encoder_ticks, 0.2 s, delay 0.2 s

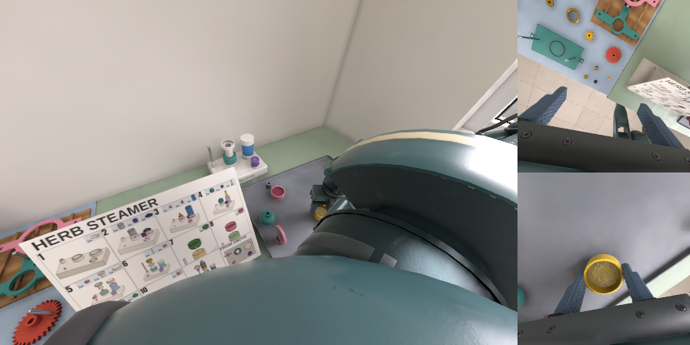R joints 82 113 -125 129 -117 56 -111, 176 -441 44, 1 0 -100, -72 -69 -1, 55. L joints -25 130 36 88 125 -95 21, 437 367 434, 0 0 -100, 0 -100 0, 110. Torso joints 448. Base. Head -43 46. Camera 88 -55 577, 51 -48 -72, -68 -73 0
2981,3335,627,3514,713,2681,788,55,1760,3527,2463,3051,3475,968,2288,110,448,0,0,2048,1560,2568

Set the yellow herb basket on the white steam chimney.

3022,3189,741,3475,825,2795,851,51,1760,3527,2463,3051,3476,967,2288,110,448,0,0,2048,1560,2568
